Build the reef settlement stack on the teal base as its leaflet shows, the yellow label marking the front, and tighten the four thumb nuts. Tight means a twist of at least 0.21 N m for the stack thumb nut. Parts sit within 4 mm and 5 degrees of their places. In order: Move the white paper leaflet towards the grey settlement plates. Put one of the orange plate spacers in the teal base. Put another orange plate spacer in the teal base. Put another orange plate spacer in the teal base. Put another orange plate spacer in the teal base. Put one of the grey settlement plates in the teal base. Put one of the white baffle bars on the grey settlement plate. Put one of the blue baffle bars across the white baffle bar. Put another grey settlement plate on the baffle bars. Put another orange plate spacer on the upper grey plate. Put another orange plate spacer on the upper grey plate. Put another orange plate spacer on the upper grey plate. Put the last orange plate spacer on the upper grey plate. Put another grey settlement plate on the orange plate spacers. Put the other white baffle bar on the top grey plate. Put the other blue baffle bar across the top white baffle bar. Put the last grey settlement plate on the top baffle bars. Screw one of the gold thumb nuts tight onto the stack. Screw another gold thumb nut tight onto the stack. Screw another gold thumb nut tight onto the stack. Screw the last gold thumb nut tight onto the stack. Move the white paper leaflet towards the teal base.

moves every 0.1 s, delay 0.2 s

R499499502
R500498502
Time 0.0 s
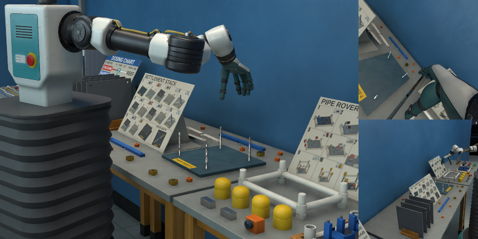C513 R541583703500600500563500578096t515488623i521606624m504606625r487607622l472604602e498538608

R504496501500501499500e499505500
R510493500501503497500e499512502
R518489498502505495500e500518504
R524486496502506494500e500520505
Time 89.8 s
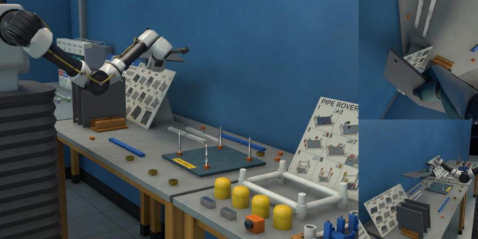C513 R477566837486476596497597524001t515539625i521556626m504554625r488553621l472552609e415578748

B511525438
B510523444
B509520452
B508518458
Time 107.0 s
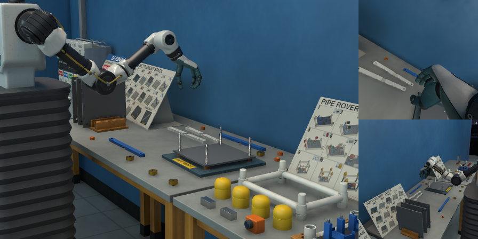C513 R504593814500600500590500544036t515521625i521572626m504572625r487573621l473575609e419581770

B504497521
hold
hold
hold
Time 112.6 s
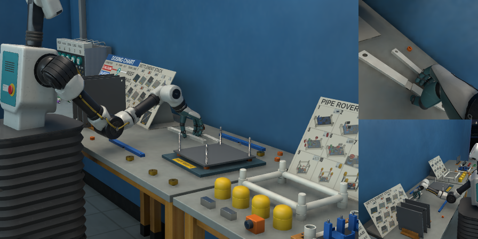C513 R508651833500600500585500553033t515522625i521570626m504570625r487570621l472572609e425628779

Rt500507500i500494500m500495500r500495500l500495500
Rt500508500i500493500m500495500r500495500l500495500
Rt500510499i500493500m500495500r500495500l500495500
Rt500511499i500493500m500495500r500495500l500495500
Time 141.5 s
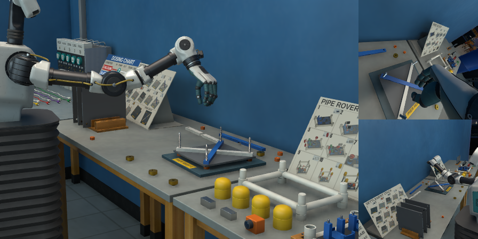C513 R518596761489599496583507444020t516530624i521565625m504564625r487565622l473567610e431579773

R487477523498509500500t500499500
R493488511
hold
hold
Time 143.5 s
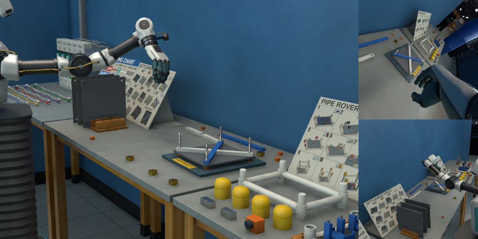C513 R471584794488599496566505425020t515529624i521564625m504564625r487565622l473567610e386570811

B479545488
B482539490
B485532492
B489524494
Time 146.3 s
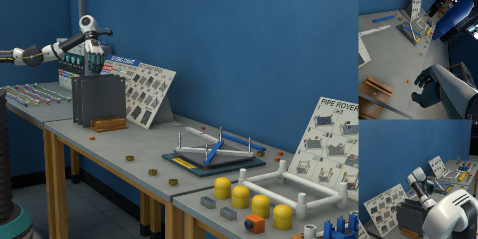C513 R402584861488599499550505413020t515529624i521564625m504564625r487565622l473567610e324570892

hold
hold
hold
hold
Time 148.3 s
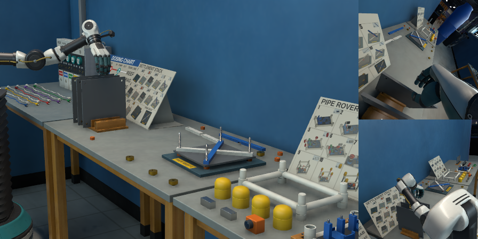C513 R408589883501600500554500416020t515529624i521564625m504564625r487565622l473567610e322576903

R498534500
R498533500
R498530501
R499525501
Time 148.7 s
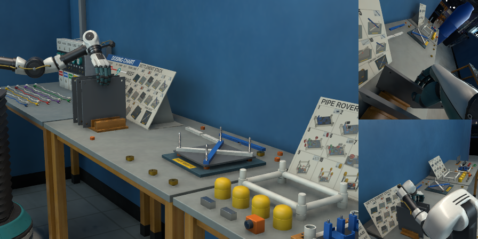C513 R408604883500600500554500416020t515529624i521564625m504564625r487565622l473567610e320589903

R499515501
R498506501
hold
hold
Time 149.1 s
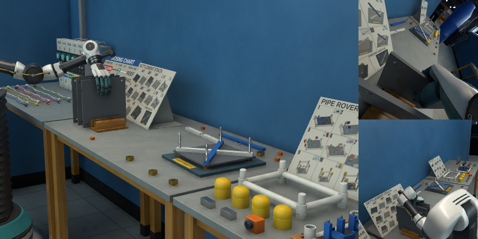C513 R408613883500600500554500416020t515529624i521564625m504564625r487565622l473567610e319593903

Rt500504500i500496500m500495500r500495500l500494500
hold
R499498500i500495500m501495500r500494500l500494500
Rt500503500i500495500m501494500r500494500l500494500
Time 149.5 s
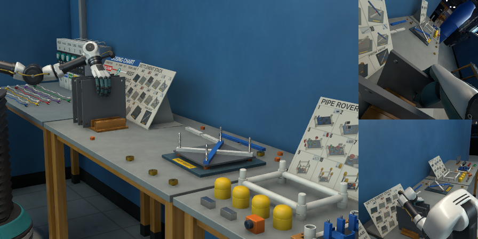C513 R408614883500600500554500416014t515532624i521561625m503561625r487562622l473563610e319593903

Rt500503500i500495500m500495500r500494500l500494500
Rt500503501i500495500m500495500r500494500l500494500
Rt500504500i500495500m500495500r500495500l500496500
Rt500499500i500495500
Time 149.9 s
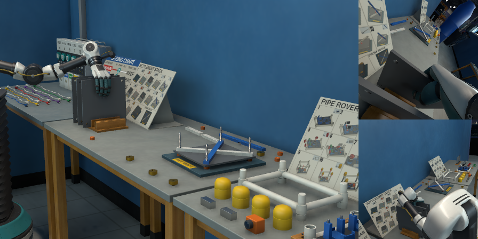C513 R408614883500600500554500416006t515534624i521556625m504555626r487555622l473556610e319593903

Rt500506498i500498499m500499499l500497499
Rt501513496i500496498m500498498r501497499
Rt502518494i499495497m500498498l500498500
Rm500497498r501497499
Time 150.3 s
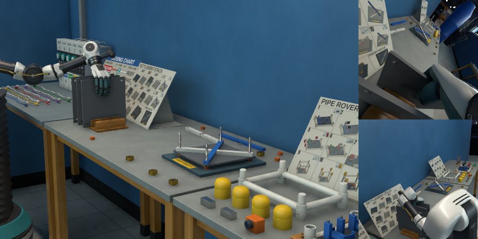C513 R408614883500600500554500416003t515535624i521553625m504553625r487552622l473552609e319593903

Rt501517494i499493497m500495498
Rt501516495r500496498l501498499
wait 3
R498483501
R498468499500501500500
R495456490500504501500
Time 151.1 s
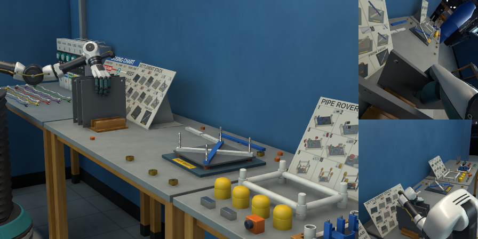C513 R408614883500600500554500416002t515536624i521553625m504553625r487552622l473552609e319593903

R490455478501509503500
R485460462502514504500
R482468450504518505500
R480480442506520506500i500490496r500500501l499501500
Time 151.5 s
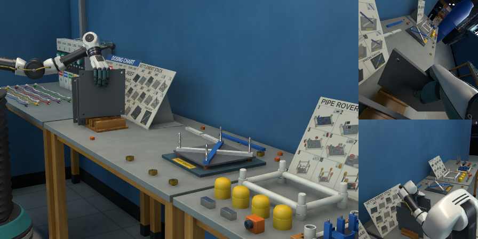C513 R406598877497600501547502412001t516537624i521554625m504552625r487550621l473550609e323581899

R480488440509520504500
R482498444511520501500
R485505451513519499500t500515494i499491497r501498499
R488508459513519497500
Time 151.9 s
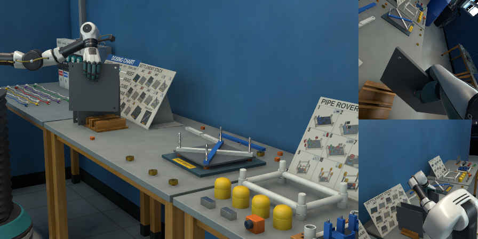C513 R400592856493599511524512404001t516537624i521554625m504552625r487550622l473551609e324573888

R490509466513519495500
R492509472513519493500
R493508475513519493500
R494506478513519493500
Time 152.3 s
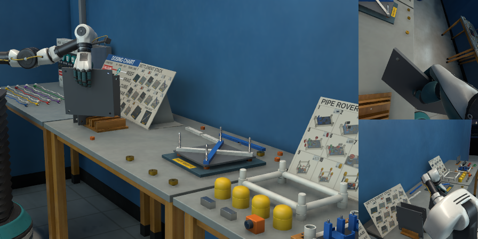C513 R396597837504595532496532405001t516537624i521554626m504552625r488550622l473551609e323571872

R495505481513519493500
R495504483513519493500
R496503485513519493500
R496502486513519493500
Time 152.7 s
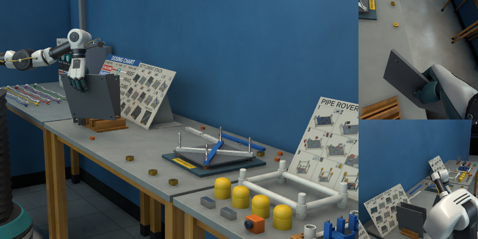C513 R395600829524586545476550417001t516536624i521554626m504552625r488550622l473551609e321572863

R497501487514518493500t499515495r500499500
R497501487514518493500
R498500488514518492500
R499501488515517492500
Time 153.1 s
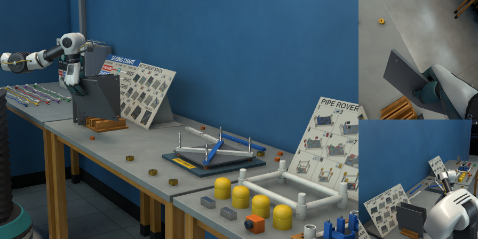C513 R396602824541576551463565434002t516537624i521554626m504552625r488550622l473551609e319574857

R500500488515516491500
R500500487515516490500
R501501487515515488500
R502502485514514486500
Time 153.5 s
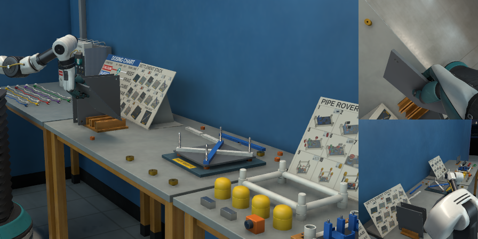C513 R398603818562559552457580459002t516537624i521554626m504552625r488550622l473551609e314578849

R503502484513513484500
R504501484511513482500
R504501484509513480500
R504500485507513480500
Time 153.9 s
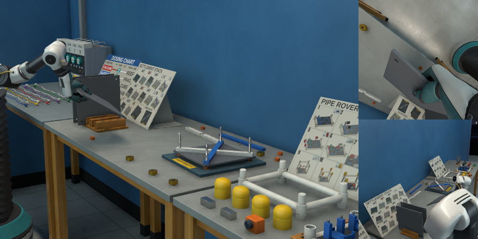C513 R401604811583534545469594486001t516537624i521554626m504553626r488550622l473551609e303591837

R504498485505513480500
R503496487504512481500
R502496490503511484500t498515495i499490496r500498499
R500495495502506490500
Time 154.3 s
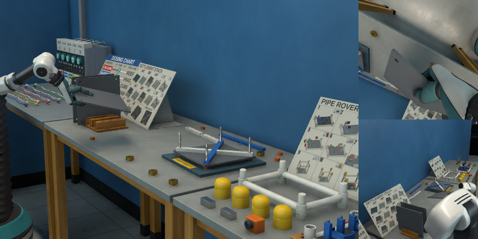C513 R403604804594510532491600498001t516537624i521554626m504553626r488550622l472551609e293599830

R499496499
hold
hold
hold
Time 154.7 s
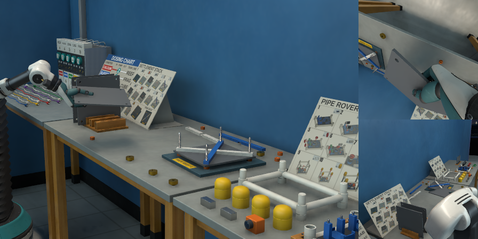C513 R404603801597495523505600502001t516537625i521554626m504553626r487550622l472551609e286602826

B500498501
B502491502
B504482505
B507472508
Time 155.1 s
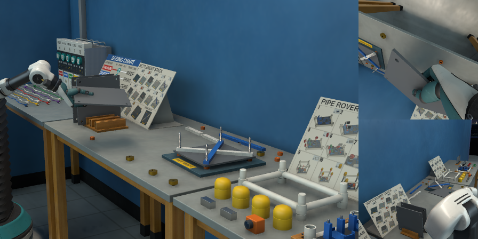C513 R405602801597495524505600501001t515537625i521554626m504553626r487550622l472551609e287602825

B509463510
B511455512
B512449514
B513445516
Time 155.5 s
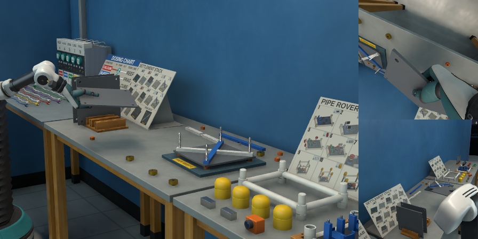C513 R413603793596495526505600501001t515537625i521554626m504553626r487550622l472551609e293602817

B514442516
B514441516
B514441517
B513443516
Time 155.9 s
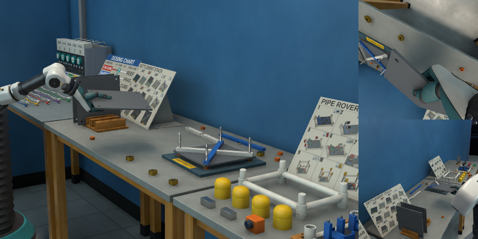C513 R429603777595495531505600502001t515537625i521554626m504553626r487550622l472551609e310602792

Rt497514495 B512447515
B511453513
B510460511
B508468509
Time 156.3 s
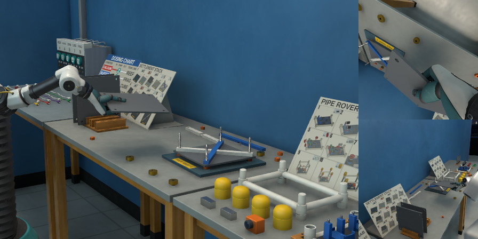C513 R444603764594495535505600502001t515537625i521554626m504553626r487550622l472551609e324602774

B505477507
B503486504
B502493502
B504492502
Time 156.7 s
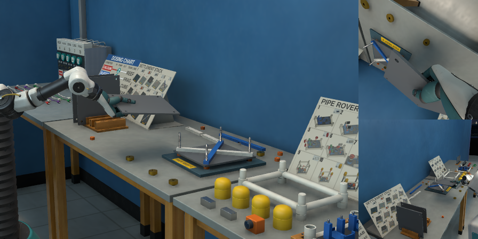C513 R452603759593495537505600502001t515537625i521554626m504553626r487550622l472551609e330602767

B509483505
B514472508
B519463511
B524454514
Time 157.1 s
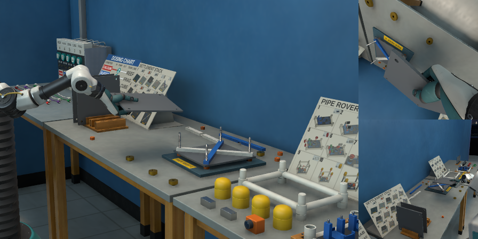C513 R455601758592495538505600501001t515537625i521554626m504553626r487550622l472551609e334602764

B527448516
B530443517
B531442518
B531442518
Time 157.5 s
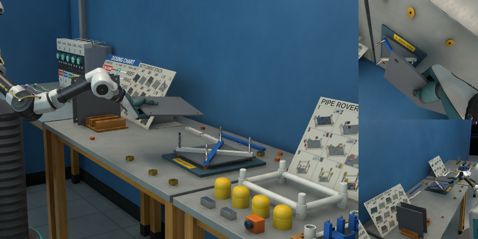C513 R476603748591495542505600502001t515537625i521554626m504553626r487550622l472551609e353602752

B530442518
B528446516
B525451515
B522458513
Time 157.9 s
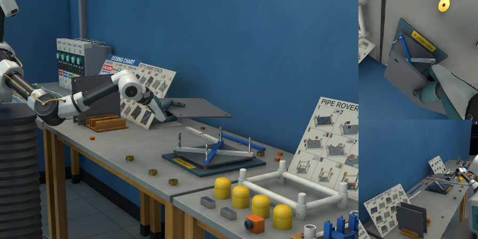C513 R504603739588495547504600503001t515537625i521554626m504553626r487550622l472551609e383602733

B517468510
B512478506
B506488504
hold
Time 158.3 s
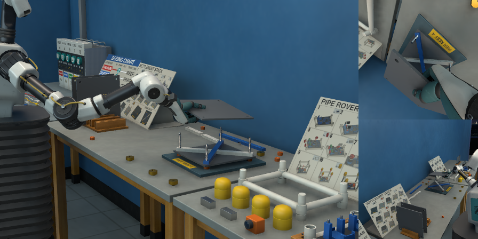C513 R519603734587495550504600503001t515537625i521554626m504553626r487550622l472551609e398602724

hold
hold
hold
hold
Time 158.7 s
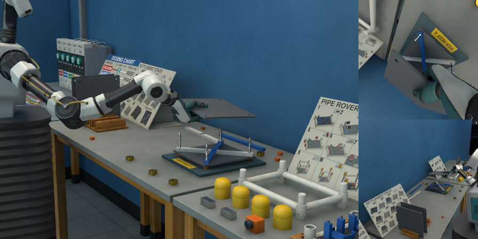C513 R519602735586495550505600502001t515537625i521554626m504553626r487550622l472551609e399602724

hold
hold
hold
hold
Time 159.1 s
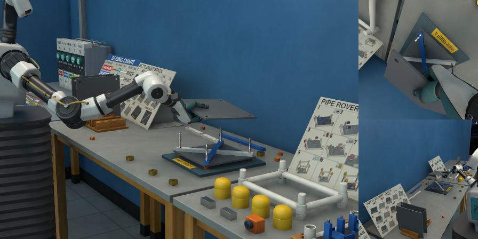C513 R520603734586495550504600503001t515537625i521554626m504553626r487550622l472551609e399602724

Rr500499500
R498498501
R500504503
R501510504501500499500
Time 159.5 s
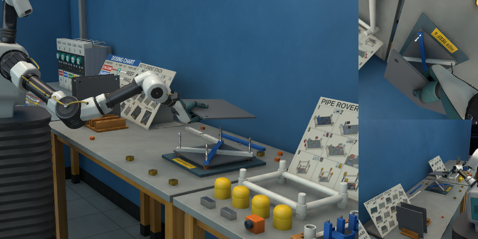C513 R520603734586495550504600503001t515537625i521554626m504553626r487551622l472551609e399602724

R500508504
R499501502
hold
hold
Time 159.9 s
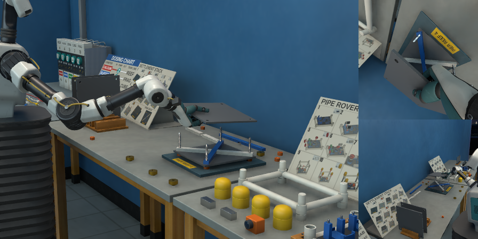C513 R521607735586494550505600503001t515537625i521554626m504553626r487551622l472551609e399604725

hold
hold
R498497501
R498496502
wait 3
